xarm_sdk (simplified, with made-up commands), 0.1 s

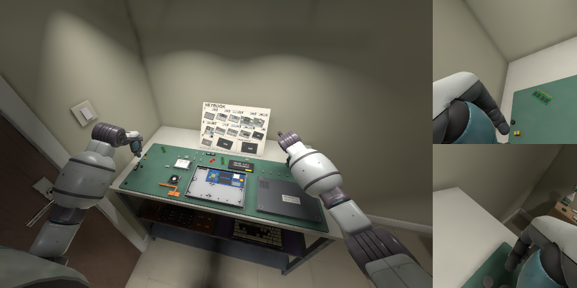R 806 -289 41, 7 1 -100, 27 -96 1, 12, tips 24 35 133, 26 81 135, 8 54 93. L 624 550 149, 6 3 -100, -90 -42 -7, 5, tips 21 -40 153, 24 -77 155, 9 -54 93. Base. Head 13 41. Camera 130 19 722, 74 17 -65, 22 -98 0
right.set_servo_cartesian([806.2, -288.7, 41.5, 179.4, -4.0, 15.7])
right.set_gripper_position(87)
right.move_thumb(23.9, 35.1, 132.9)
right.move_index(26.0, 81.1, 135.1)
right.move_middle(8.4, 54.3, 93.4)
left.set_servo_cartesian([623.7, 549.9, 148.8, -176.0, 0.3, -64.9])
left.set_gripper_position(36)
left.move_thumb(21.2, -39.9, 153.4)
left.move_index(23.5, -76.5, 155.1)
left.move_middle(8.7, -54.2, 93.0)
base.move(0.0, 0.0, 0.0)
head.move(12.8, 40.9)

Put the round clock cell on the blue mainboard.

right.set_servo_cartesian([808.2, -288.3, 38.5, 179.3, -4.0, 15.7])
right.set_gripper_position(86)
right.move_thumb(24.6, 35.8, 133.1)
right.move_index(25.8, 81.1, 134.4)
right.move_middle(8.4, 54.3, 93.7)
left.set_servo_cartesian([623.8, 549.7, 148.6, -176.0, 0.3, -64.9])
left.set_gripper_position(39)
left.move_thumb(21.4, -40.4, 153.2)
left.move_index(23.2, -76.7, 155.1)
left.move_middle(8.0, -54.2, 93.4)
base.move(0.0, -0.1, 0.0)
